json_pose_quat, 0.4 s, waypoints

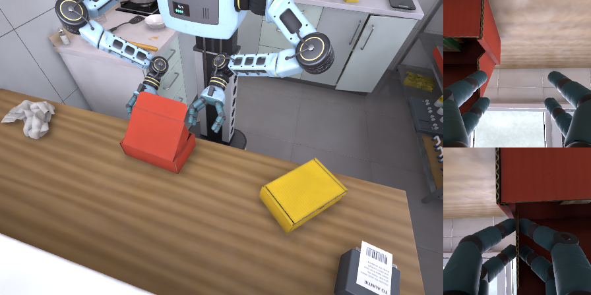R 447 -101 105, 88 -2 -47, 4 100 2, 0, tips 19 -6 131, 19 7 131, -19 7 131, -19 -6 131. L 407 159 141, 85 0 -53, 1 100 1, 69, tips 18 43 131, 19 -42 131, -19 -43 131, -19 43 131. Base. Camera 910 412 730, -58 -21 -79, -36 93 1
{"right": {"position": [0.447, -0.101, 0.105], "rotation": [0.514, 0.022, 0.858, 0.001], "gripper": 0.000, "thumb": [0.019, -0.006, 0.131], "index": [0.019, 0.007, 0.131], "middle": [-0.019, 0.007, 0.131], "ring": [-0.019, -0.006, 0.131]}, "left": {"position": [0.407, 0.159, 0.141], "rotation": [0.486, 0.007, 0.874, 0.002], "gripper": 0.069, "thumb": [0.018, 0.043, 0.131], "index": [0.019, -0.042, 0.131], "middle": [-0.019, -0.043, 0.131], "ring": [-0.019, 0.043, 0.131]}, "base": [0.000, 0.000, 0.000]}

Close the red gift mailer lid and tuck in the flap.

{"right": {"rotation": [0.513, 0.024, 0.858, -0.001], "thumb": [0.019, 0.007, 0.124], "index": [0.019, -0.010, 0.122], "middle": [-0.019, -0.012, 0.121], "ring": [-0.019, 0.012, 0.121]}, "left": {"position": [0.504, 0.186, 0.181], "rotation": [0.224, 0.006, 0.975, 0.000], "gripper": 0.071, "thumb": [0.018, 0.043, 0.132], "index": [0.019, -0.043, 0.131], "middle": [-0.019, -0.042, 0.131], "ring": [-0.019, 0.044, 0.131]}, "base": [0.000, 0.001, 0.000]}
